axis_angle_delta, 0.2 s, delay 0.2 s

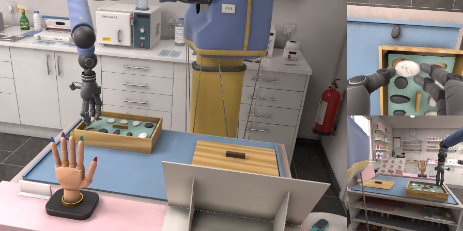R 503 -708 951, 0 0 -100, -96 27 0, 44, tips 0 -31 176, 15 41 178, -15 30 177. Base. Camera 1942 -504 1629, -90 10 -42, 9 99 5

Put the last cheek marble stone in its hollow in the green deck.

position: 0.0 0.5 -2.9; rotation: -0.21 0.14 -0.97 1.0; gripper: 2.9; thumb: 0.0 0.7 -0.2; index: 0.0 -1.0 -0.1; middle: 0.0 -0.1 0.0
base: 0.0 0.0 0.0
